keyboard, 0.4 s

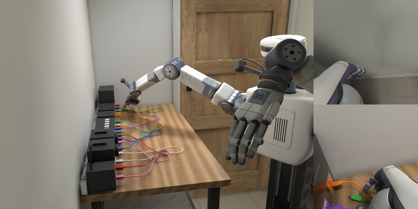R -211 504 1674, -55 80 24, 39 -1 92, 20, tips 15 23 124, 15 71 126, 6 44 74, -10 40 66, -21 39 60. L 199 274 546, 0 100 0, 77 0 64, 96, tips 15 12 123, 21 -106 124, 4 -106 125, -13 -107 122, -28 -104 102. Base. Camera 551, -1 29 96, 100 2 0

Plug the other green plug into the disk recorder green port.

R> a9 f5 w11 q1 x14 thumb 1 9 -2 index 1 -10 -2
